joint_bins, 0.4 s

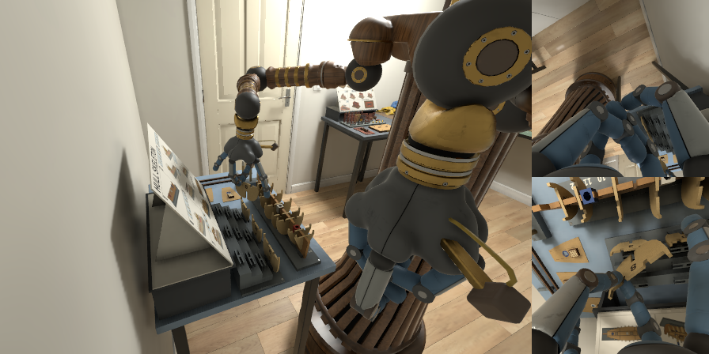R joints 55 83 -97 125 75 -92 37, 566 -231 174, 6 -9 -99, 83 55 0, 0, tips 0 -9 178, 118 0 176, 0 10 178, -123 0 174. L joints 73 93 -79 115 98 -99 -117, 581 411 357, -1 0 -100, 94 35 -1, 4, tips 0 16 165, -25 0 113, -1 -7 177, 15 0 151. Torso joints 381. Base. Camera 812 545 645, -36 -80 -49, -92 39 4

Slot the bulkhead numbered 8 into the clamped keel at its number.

132 133 124 145 127 136 85 0 128 128 128 127 128 128 128 128 128 131 128 129 128 128 128 128 128 128 128 6 128 128 129 128 128 128 128 128 128 128 128 128 127 128 128 128
